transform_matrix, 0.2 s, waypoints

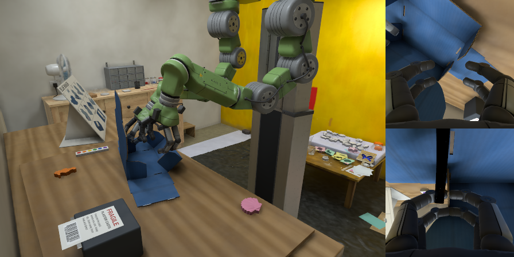R 583 -81 70, 71 0 -71, 0 100 0, 0, tips 19 -9 130, 18 5 130, -18 4 129, -18 -6 129. L 525 131 120, 27 -19 -94, -43 85 -29, 54, tips 18 35 135, 18 -35 135, -18 -35 135, -18 35 135. Base. Camera 719 850 442, -39 -86 -34, -91 42 -2
right matrix: -0.707 0.000 0.708 0.583 0.003 1.000 0.004 -0.081 -0.708 0.005 -0.707 0.070; gripper: 0.000; thumb: 0.019 -0.009 0.130; index: 0.018 0.005 0.130; middle: -0.018 0.004 0.129; ring: -0.018 -0.006 0.129
left matrix: -0.861 -0.432 0.268 0.525 -0.486 0.853 -0.188 0.131 -0.148 -0.292 -0.945 0.120; gripper: 0.054; thumb: 0.018 0.035 0.135; index: 0.018 -0.035 0.135; middle: -0.018 -0.035 0.135; ring: -0.018 0.035 0.135
base: 0.000 0.000 0.000

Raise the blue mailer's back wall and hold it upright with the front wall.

right matrix: -0.709 0.001 0.706 0.582 0.002 1.000 0.002 -0.081 -0.706 0.003 -0.709 0.064; thumb: 0.019 0.007 0.118; index: 0.018 -0.020 0.110; middle: -0.018 -0.018 0.111; ring: -0.018 0.015 0.112
left matrix: -0.702 -0.654 0.282 0.520 -0.711 0.662 -0.236 0.162 -0.032 -0.366 -0.930 0.123; thumb: 0.018 0.036 0.135; index: 0.018 -0.034 0.135
